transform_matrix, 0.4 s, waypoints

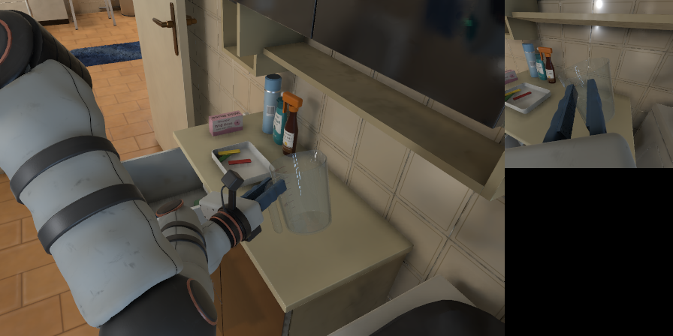R 335 -375 432, 91 -41 5, -40 -84 37, 22. Camera -168 -470 862, 77 22 -60, 30 -95 3
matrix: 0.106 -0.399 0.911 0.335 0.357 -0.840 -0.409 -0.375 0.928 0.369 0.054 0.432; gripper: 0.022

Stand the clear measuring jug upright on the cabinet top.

matrix: -0.032 -0.483 0.875 0.310 0.147 -0.868 -0.474 -0.387 0.989 0.113 0.099 0.409; gripper: 0.016
